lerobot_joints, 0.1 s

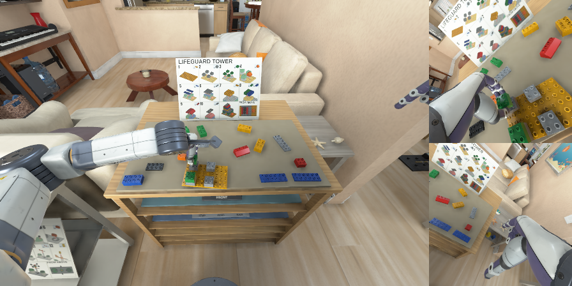R joints 47 73 10 119 84 -115 27, 392 -421 328, 0 0 -100, 100 0 0, 72, tips 15 -12 123, 15 105 124, 6 44 74, -10 40 66, -21 39 60. L joints 71 36 -77 122 41 -92 77, 507 80 72, 1 1 -100, -100 4 -1, 28, tips 15 -24 124, 24 -66 125, 7 -67 125, -10 -41 58, -21 -41 52. Torso joints 607. Base. Head 0 45. Camera 132 -1 521, 71 0 -71, 0 -100 0
{"right_j1.pos": 46.8, "right_j2.pos": 72.9, "right_j3.pos": 9.6, "right_j4.pos": 118.7, "right_j5.pos": 83.8, "right_j6.pos": -115.2, "right_j7.pos": 27.3, "right_grip.pos": 75, "right_thumb_x.pos": 15.1, "right_thumb_y.pos": -12.3, "right_thumb_z.pos": 123.0, "right_index_x.pos": 15.4, "right_index_y.pos": 105.4, "right_index_z.pos": 123.8, "right_middle_x.pos": 5.8, "right_middle_y.pos": 43.7, "right_middle_z.pos": 74.1, "right_ring_x.pos": -9.6, "right_ring_y.pos": 40.4, "right_ring_z.pos": 66.4, "right_little_x.pos": -21.3, "right_little_y.pos": 39.4, "right_little_z.pos": 59.8, "left_j1.pos": 71.4, "left_j2.pos": 36.3, "left_j3.pos": -77.2, "left_j4.pos": 121.6, "left_j5.pos": 41.1, "left_j6.pos": -91.5, "left_j7.pos": 76.6, "left_grip.pos": 29, "left_thumb_x.pos": 15.3, "left_thumb_y.pos": -23.7, "left_thumb_z.pos": 124.4, "left_index_x.pos": 23.5, "left_index_y.pos": -66.2, "left_index_z.pos": 125.4, "left_middle_x.pos": 6.6, "left_middle_y.pos": -67.2, "left_middle_z.pos": 124.9, "left_ring_x.pos": -9.6, "left_ring_y.pos": -41.4, "left_ring_z.pos": 57.5, "left_little_x.pos": -21.2, "left_little_y.pos": -41.1, "left_little_z.pos": 52.2, "t1.pos": 607.1, "forward.pos": 0.0, "left.pos": 0.0, "turn_left.pos": 0.0, "pan.pos": 0.1, "tilt.pos": 44.9}

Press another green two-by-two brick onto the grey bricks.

{"right_j1.pos": 46.7, "right_j2.pos": 72.8, "right_j3.pos": 9.7, "right_j4.pos": 118.7, "right_j5.pos": 83.8, "right_j6.pos": -115.2, "right_j7.pos": 27.3, "right_grip.pos": 75, "right_thumb_x.pos": 14.9, "right_thumb_y.pos": -12.0, "right_thumb_z.pos": 123.1, "right_index_x.pos": 15.5, "right_index_y.pos": 105.6, "right_index_z.pos": 124.2, "right_middle_x.pos": 5.8, "right_middle_y.pos": 43.4, "right_middle_z.pos": 74.7, "right_ring_x.pos": -9.7, "right_ring_y.pos": 40.4, "right_ring_z.pos": 66.5, "right_little_x.pos": -21.2, "right_little_y.pos": 39.5, "right_little_z.pos": 59.8, "left_j1.pos": 70.6, "left_j2.pos": 35.8, "left_j3.pos": -77.7, "left_j4.pos": 121.3, "left_j5.pos": 40.1, "left_j6.pos": -91.2, "left_j7.pos": 77.0, "left_grip.pos": 14, "left_thumb_x.pos": 16.1, "left_thumb_y.pos": -30.8, "left_thumb_z.pos": 123.3, "left_index_x.pos": 23.5, "left_index_y.pos": -62.7, "left_index_z.pos": 124.6, "left_middle_x.pos": 6.5, "left_middle_y.pos": -64.5, "left_middle_z.pos": 124.1, "left_ring_x.pos": -9.7, "left_ring_y.pos": -40.9, "left_ring_z.pos": 58.0, "left_little_x.pos": -20.9, "left_little_y.pos": -41.1, "left_little_z.pos": 52.2, "t1.pos": 607.1, "forward.pos": 0.1, "left.pos": 0.0, "turn_left.pos": 0.0, "pan.pos": 0.0, "tilt.pos": 44.9}
